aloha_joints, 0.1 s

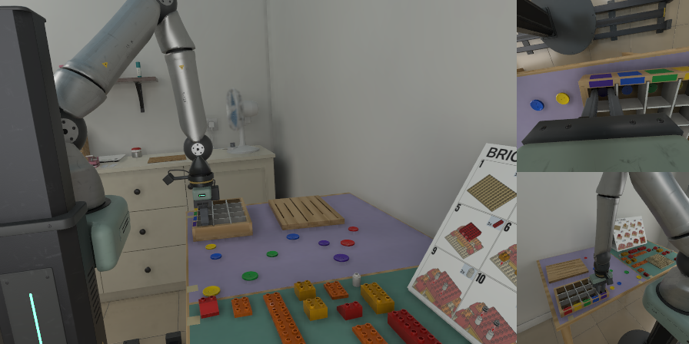R joints 54 38 -5 137 36 6 0, 211 -283 27, 0 0 -100, 100 -7 0, 18. Torso joints 538. Base. Camera -727 -252 369, 96 -19 -21, -21 -98 -6
[0.942, 0.663, -0.091, 2.400, 0.623, 0.099, 0.004, 0.16, 0.538, 0.000, 0.000, 0.000]

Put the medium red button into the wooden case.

[0.879, 0.601, -0.160, 2.412, 0.608, 0.161, 0.025, 0.16, 0.538, 0.000, 0.000, 0.000]
